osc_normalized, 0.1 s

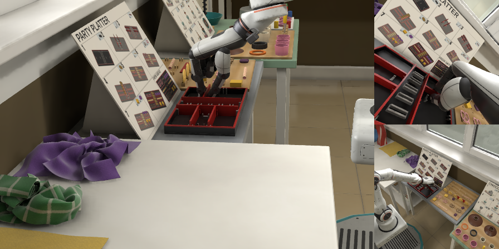R 576 64 760, 14 -5 -99, 99 2 14, 0, tips 22 53 176, 24 75 179, 9 64 89, -14 61 79, -31 59 72. Base. Camera 169 1582 1266, 27 -89 -35, -96 -28 -4

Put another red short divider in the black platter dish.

[0.000, 0.000, 0.000, 0.000, 0.000, 0.000, 0.81, -0.003, -0.040, 0.002, -0.006, 0.035, -0.009, 0.000, -0.009, 0.032, 0.001, -0.008, 0.017, 0.001, -0.012, 0.015, 0.000, 0.000, 0.000]
